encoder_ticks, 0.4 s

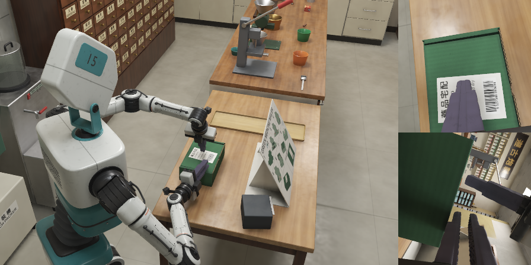R joints 29 35 -70 107 120 38 0, 549 -19 903, 89 46 3, -10 14 99, 13. L joints 87 7 -89 67 63 -93 97, 608 77 905, 32 27 -91, 61 -79 -2, 0. Torso joints 340. Base. Camera -289 -1101 2033, 49 66 -58, 81 -58 2
2373,2443,1256,3266,3415,2482,2046,13,3036,2125,1030,2809,2764,986,3150,0,340,0,0,2048

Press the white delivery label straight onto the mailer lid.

2374,2442,1256,3265,3414,2482,2046,13,3012,2206,1029,2925,2754,977,3187,0,340,0,0,2048
